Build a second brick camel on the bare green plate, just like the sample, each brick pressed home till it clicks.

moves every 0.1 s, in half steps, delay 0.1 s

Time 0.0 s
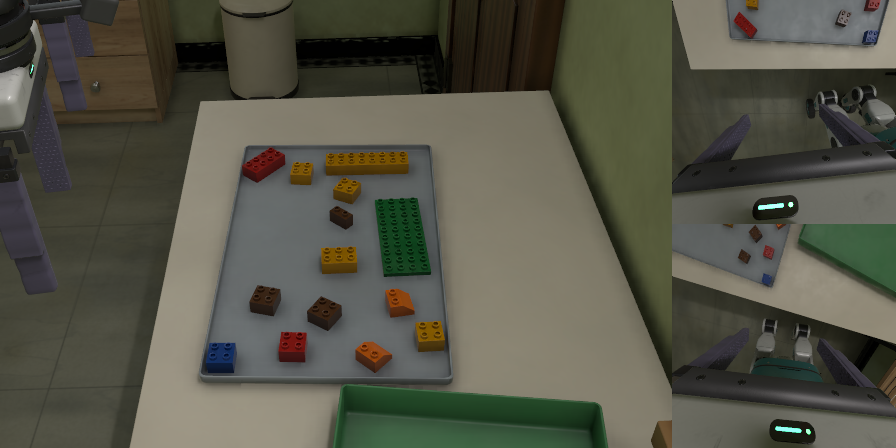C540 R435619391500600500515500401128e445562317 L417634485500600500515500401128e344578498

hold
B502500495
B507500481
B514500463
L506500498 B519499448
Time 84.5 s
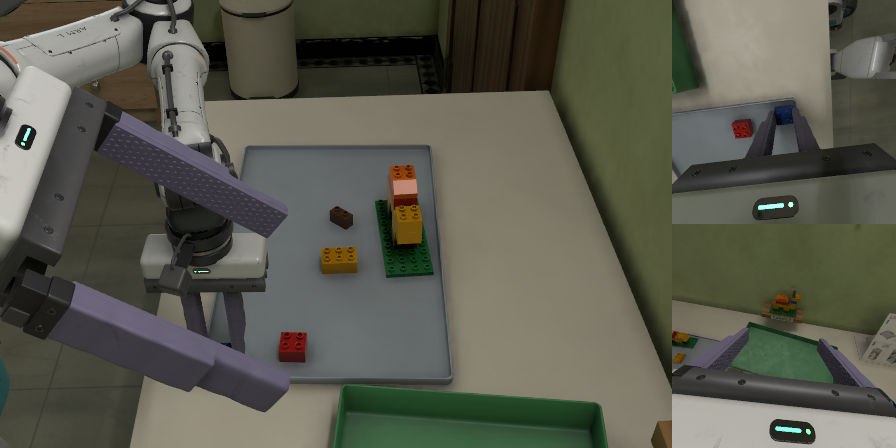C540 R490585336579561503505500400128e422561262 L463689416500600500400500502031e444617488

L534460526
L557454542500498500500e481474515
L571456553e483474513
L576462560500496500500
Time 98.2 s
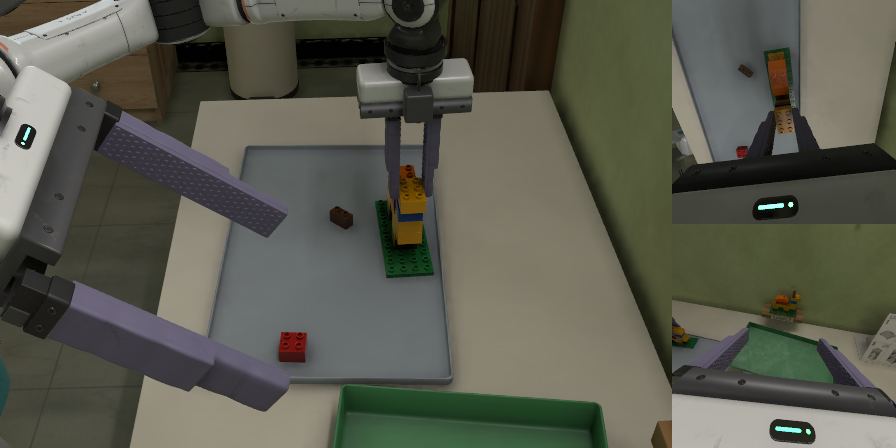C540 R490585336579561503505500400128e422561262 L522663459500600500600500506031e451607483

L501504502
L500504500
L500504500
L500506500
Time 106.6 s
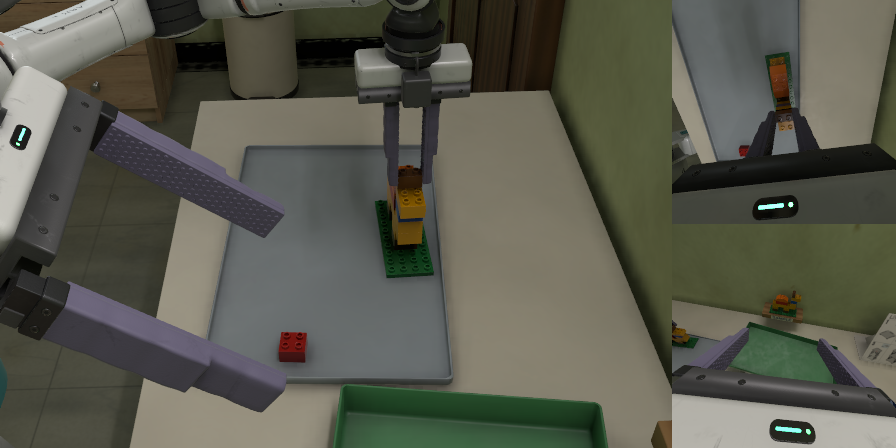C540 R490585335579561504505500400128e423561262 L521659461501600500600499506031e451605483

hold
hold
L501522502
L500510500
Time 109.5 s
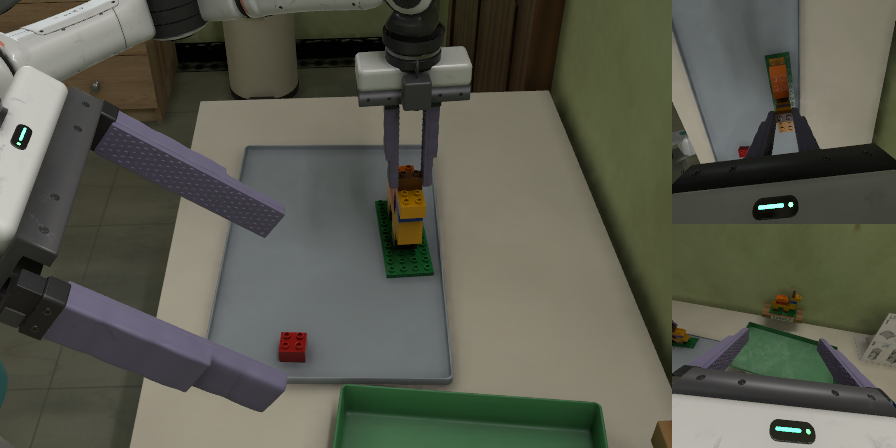C540 R490585336579561504505500400128e422561262 L522660461501600500600499506031e451606483

hold
hold
L500516500
L498506501501500502520
L500502500
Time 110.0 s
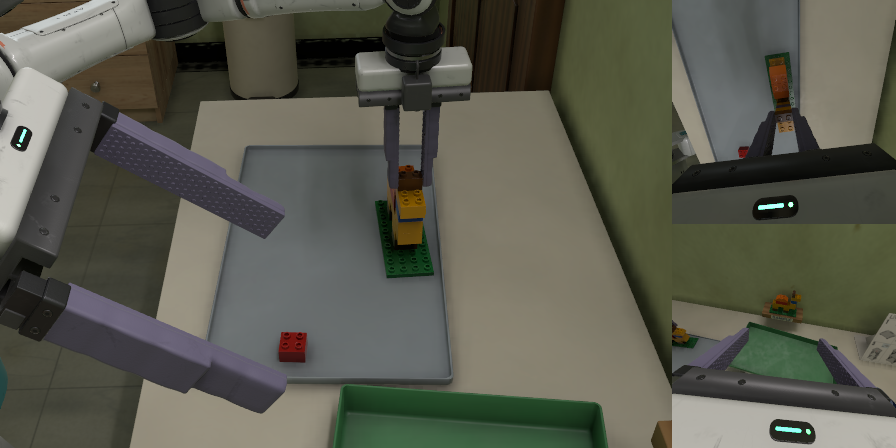C540 R490586336579561503505500400128e422561262 L522660461501600500600499506031e451606483

hold
hold
L500498500
L500498500
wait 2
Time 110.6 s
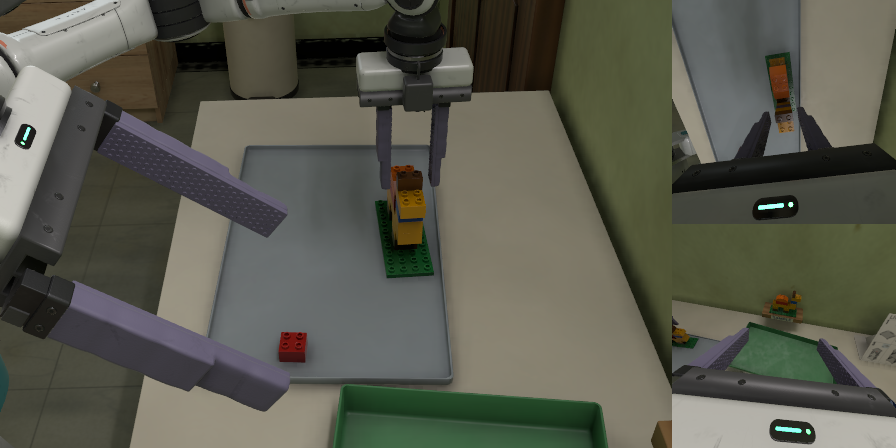C540 R490585336579561503505500400128e422561262 L522660461500600500600500506051e451606483

L500486500500500500505
L498468501500500500523
L491442496
L478424494500500500540
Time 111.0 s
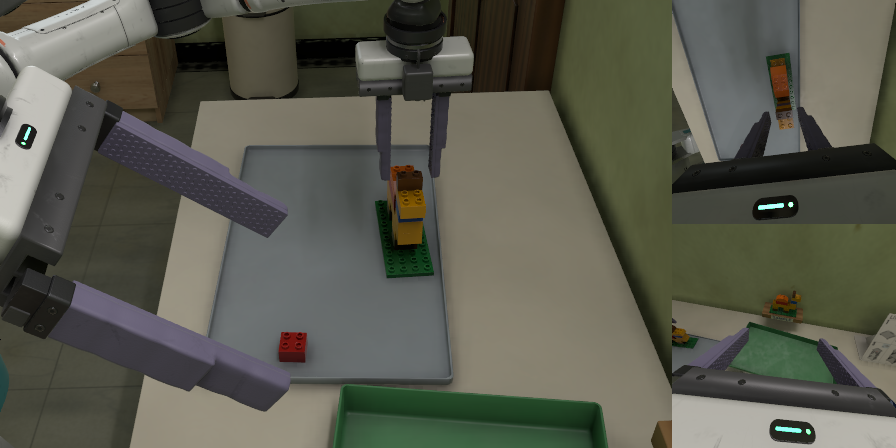C540 R490585336579561503505500400128e422561262 L521655461500600500600500506051e451605483

L453428486500500500540e478474516
L428442478500500500540e462480529
L415454478501500502526
L419462478499500502513
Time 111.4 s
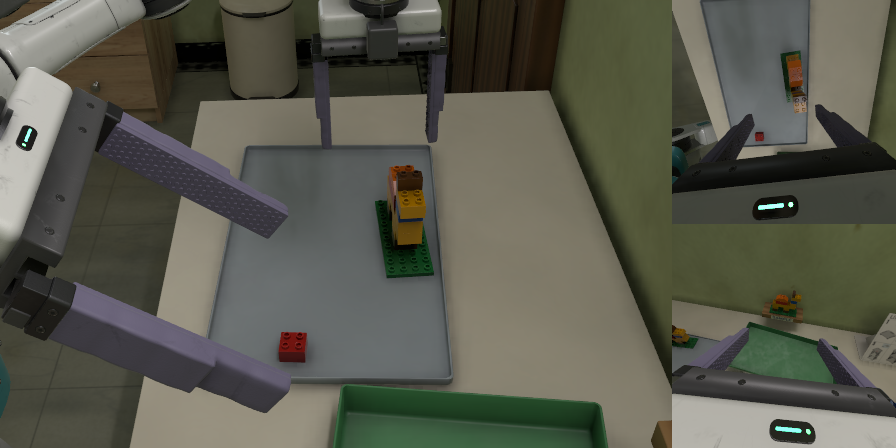C540 R490585336579561503505500400128e422562262 L509641458501600500600499505120e446600486

L439474483
L461484488
L481492493e493492504
hold
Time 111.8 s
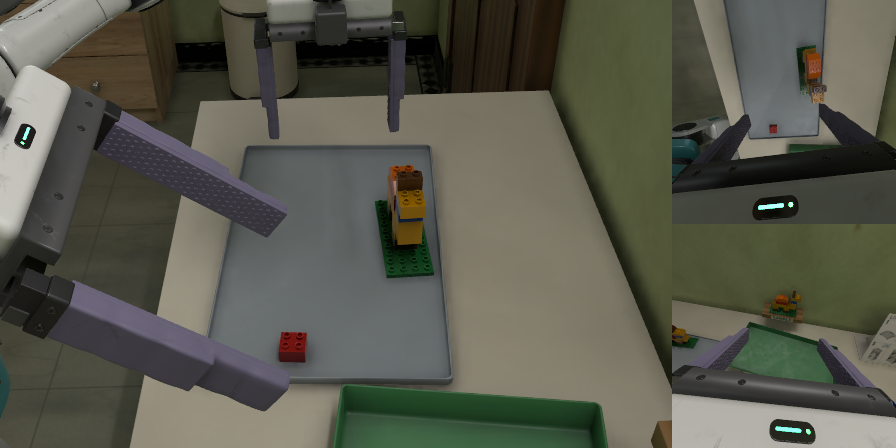C540 R490585336579561503505500400128e422562262 L498635455501600500600499505128e440600491

hold
hold
hold
hold
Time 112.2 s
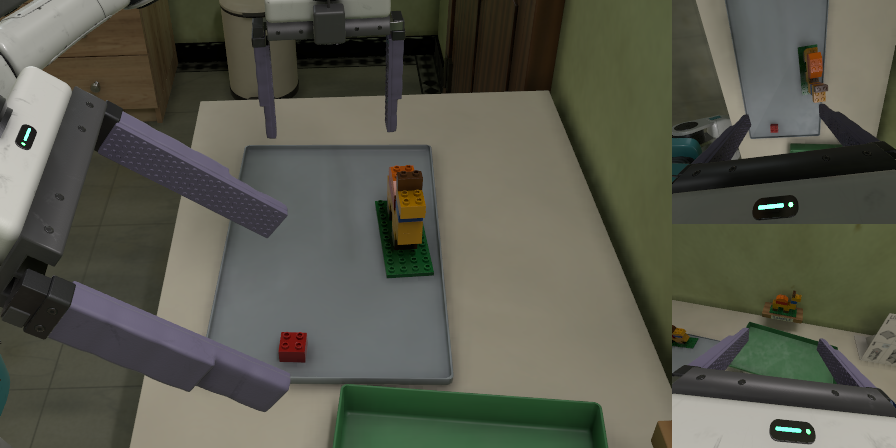C540 R490586336579561503505500400128e422561262 L497635455500600500600500505128e440599491

hold
hold
hold
hold
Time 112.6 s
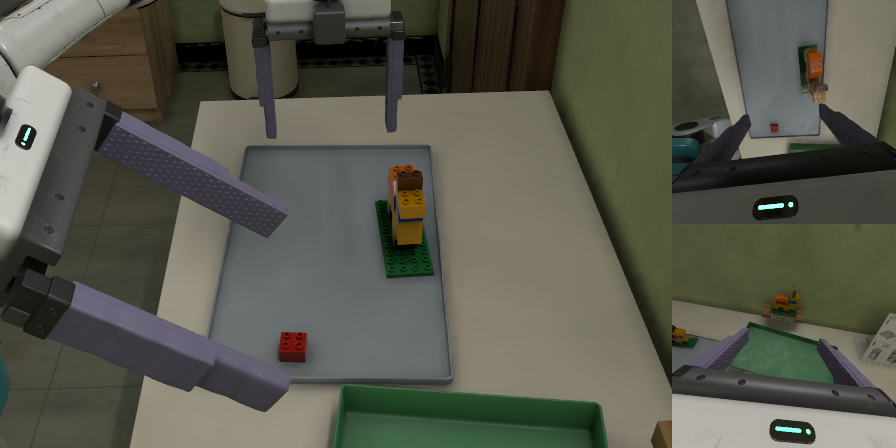C540 R490585336579561503505500400128e422561262 L497635455500600500600500505128e440599491

hold
hold
hold
hold
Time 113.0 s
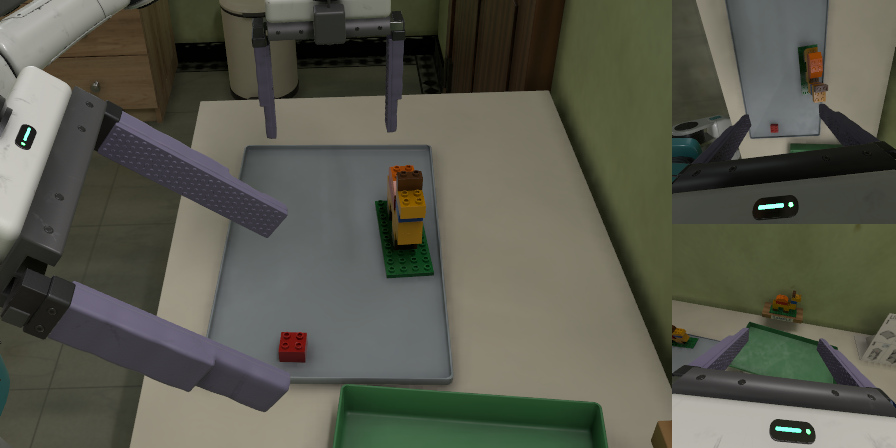C540 R490585336579561503505500400128e422561262 L497635455500600500600500505128e440599491

done
